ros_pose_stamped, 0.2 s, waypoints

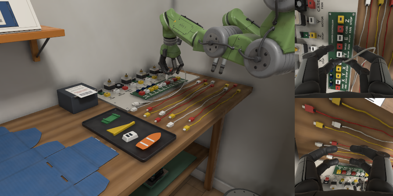R 403 -185 88, 12 12 -99, -34 94 7, 26, tips 18 -21 130, 18 21 130, -18 21 131, -18 -21 131. L 576 -37 91, 11 -24 -96, -99 -3 -10, 48, tips 18 31 147, 18 -33 147, -18 -11 143, -18 7 142. Base. Camera -28 831 416, 60 -69 -41, -75 -66 1
right_pose: {position: {x: 0.4031, y: -0.1851, z: 0.0882}, orientation: {x: -0.170, y: 0.982, z: 0.048, w: 0.069}}
right_gripper: {position: 0.0262}
right_thumb: {thumb_x: 0.0184, thumb_y: -0.0209, thumb_z: 0.1301}
right_index: {index_x: 0.0184, index_y: 0.0212, index_z: 0.1305}
right_middle: {middle_x: -0.0184, middle_y: 0.0211, middle_z: 0.1306}
right_ring: {ring_x: -0.0184, ring_y: -0.0208, ring_z: 0.1306}
left_pose: {position: {x: 0.5758, y: -0.0373, z: 0.0911}, orientation: {x: 0.708, y: -0.693, z: 0.123, w: 0.049}}
left_gripper: {position: 0.0480}
left_thumb: {thumb_x: 0.0184, thumb_y: 0.0311, thumb_z: 0.1467}
left_index: {index_x: 0.0184, index_y: -0.0329, index_z: 0.1466}
left_middle: {middle_x: -0.0184, middle_y: -0.0105, middle_z: 0.1430}
left_ring: {ring_x: -0.0184, ring_y: 0.0071, ring_z: 0.1423}
base: {forward: 0.0000, left: 0.0000, turn_left: 0.000}

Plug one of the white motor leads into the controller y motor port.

right_pose: {position: {x: 0.4033, y: -0.1850, z: 0.0880}, orientation: {x: -0.170, y: 0.982, z: 0.048, w: 0.068}}
right_thumb: {thumb_x: 0.0184, thumb_y: -0.0204, thumb_z: 0.1300}
right_index: {index_x: 0.0184, index_y: 0.0217, index_z: 0.1304}
right_middle: {middle_x: -0.0184, middle_y: 0.0206, middle_z: 0.1307}
right_ring: {ring_x: -0.0184, ring_y: -0.0211, ring_z: 0.1307}
left_pose: {position: {x: 0.5760, y: -0.0373, z: 0.0909}, orientation: {x: 0.708, y: -0.694, z: 0.123, w: 0.049}}
left_gripper: {position: 0.0471}
left_thumb: {thumb_x: 0.0184, thumb_y: 0.0307, thumb_z: 0.1469}
left_index: {index_x: 0.0184, index_y: -0.0330, index_z: 0.1467}
left_middle: {middle_x: -0.0184, middle_y: -0.0055, middle_z: 0.1408}
left_ring: {ring_x: -0.0184, ring_y: 0.0021, ring_z: 0.1403}
base: {forward: 0.0002, left: -0.0004, turn_left: 0.000}
